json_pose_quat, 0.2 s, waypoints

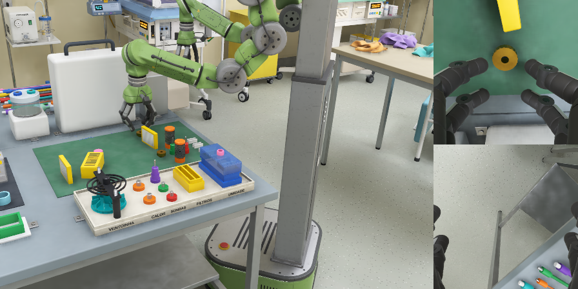R 443 -194 117, 0 0 -100, 1 100 0, 126, tips 18 -74 147, 18 74 147, -18 74 147, -18 -74 147. L 418 303 38, 6 -6 -100, 70 72 0, 36, tips 18 26 146, 18 -26 146, -18 -26 147, -18 25 147. Base. Camera -283 1585 650, 28 -86 -43, -95 -32 3
{"right": {"position": [0.443, -0.194, 0.117], "rotation": [0.002, -0.004, -1.000, 0.000], "gripper": 0.126, "thumb": [0.018, -0.074, 0.147], "index": [0.018, 0.074, 0.147], "middle": [-0.018, 0.074, 0.147], "ring": [-0.018, -0.074, 0.147]}, "left": {"position": [0.418, 0.303, 0.038], "rotation": [0.040, 0.375, 0.926, -0.016], "gripper": 0.036, "thumb": [0.018, 0.026, 0.146], "index": [0.018, -0.026, 0.146], "middle": [-0.018, -0.026, 0.147], "ring": [-0.018, 0.025, 0.147]}, "base": [0.000, 0.000, 0.000]}

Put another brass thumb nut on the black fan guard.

{"left": {"position": [0.418, 0.302, 0.024], "rotation": [0.039, 0.376, 0.926, -0.016], "thumb": [0.018, 0.026, 0.147], "index": [0.018, -0.026, 0.147], "ring": [-0.018, 0.026, 0.147]}}
